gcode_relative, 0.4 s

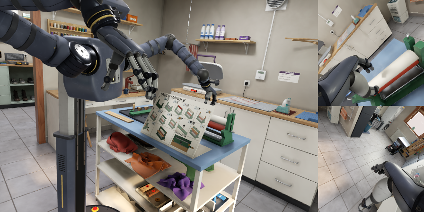R 393 -445 416, 0 0 -100, 100 0 0, 96, tips 15 -12 123, 21 106 124, 4 106 125, -13 107 122, -28 104 102. L 576 464 217, -6 4 -100, -61 -79 0, 46, tips 15 -16 125, 24 -77 126, 6 -76 126, -10 -40 66, -21 -40 59. Base. Camera 579 -872 499, -24 94 -24, 96 27 10

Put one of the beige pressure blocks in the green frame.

T2 G91 G1 X-89.8 Y18.8 Z58.8 A5.4 B14.5 C-15.7 S30.3
T2 M100 (thumb) 0.3 -4.6 -0.2
T2 M100 (index) 0.0 3.0 -0.3
T2 M100 (middle) 0.0 2.6 -0.3
T2 M100 (ring) -1.0 -0.1 0.1
T2 M100 (little) -0.3 1.0 0.0
